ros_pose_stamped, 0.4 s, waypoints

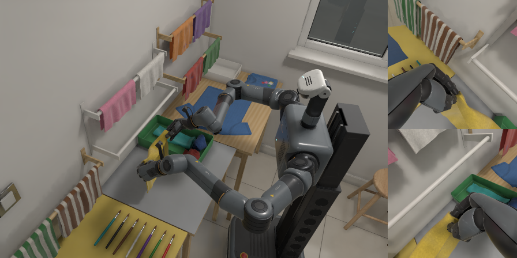R 644 -29 278, 63 50 -60, 31 -86 -40, 0, tips 17 45 121, 24 57 125, 6 55 124, -13 51 121. L 703 166 281, 24 -77 -59, -74 -54 40, 0, tips 15 -44 121, 24 -57 125, 6 -56 124, -13 -51 121. Base. Camera 465 1039 1346, 4 -73 -68, -99 -12 7
right_pose: {position: {x: 0.6443, y: -0.0294, z: 0.2776}, orientation: {x: -0.891, y: -0.065, z: -0.372, w: 0.254}}
right_gripper: {position: 0.0000}
right_thumb: {thumb_x: 0.0170, thumb_y: 0.0447, thumb_z: 0.1209}
right_index: {index_x: 0.0244, index_y: 0.0570, index_z: 0.1246}
right_middle: {middle_x: 0.0056, middle_y: 0.0549, middle_z: 0.1236}
right_ring: {ring_x: -0.0129, ring_y: 0.0508, ring_z: 0.1211}
left_pose: {position: {x: 0.7034, y: 0.1663, z: 0.2809}, orientation: {x: 0.829, y: -0.325, z: 0.285, w: 0.354}}
left_gripper: {position: 0.0000}
left_thumb: {thumb_x: 0.0148, thumb_y: -0.0443, thumb_z: 0.1210}
left_index: {index_x: 0.0244, index_y: -0.0567, index_z: 0.1248}
left_middle: {middle_x: 0.0056, middle_y: -0.0562, middle_z: 0.1235}
left_ring: {ring_x: -0.0129, ring_y: -0.0513, ring_z: 0.1210}
base: {forward: 0.0000, left: 0.0000, turn_left: 0.000}

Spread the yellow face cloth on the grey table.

right_pose: {position: {x: 0.6522, y: -0.0315, z: 0.2605}, orientation: {x: -0.891, y: -0.065, z: -0.372, w: 0.254}}
right_thumb: {thumb_x: 0.0209, thumb_y: 0.0692, thumb_z: 0.1079}
right_index: {index_x: 0.0224, index_y: 0.0382, index_z: 0.1164}
right_middle: {middle_x: 0.0056, middle_y: 0.0476, middle_z: 0.1203}
right_ring: {ring_x: -0.0130, ring_y: 0.0507, ring_z: 0.1211}
left_pose: {position: {x: 0.7114, y: 0.1642, z: 0.2627}, orientation: {x: 0.829, y: -0.325, z: 0.285, w: 0.354}}
left_thumb: {thumb_x: 0.0204, thumb_y: -0.0693, thumb_z: 0.1079}
left_index: {index_x: 0.0225, index_y: -0.0377, index_z: 0.1165}
left_middle: {middle_x: 0.0056, middle_y: -0.0488, middle_z: 0.1201}
left_ring: {ring_x: -0.0130, ring_y: -0.0512, ring_z: 0.1210}
base: {forward: 0.0000, left: 0.0001, turn_left: 0.000}
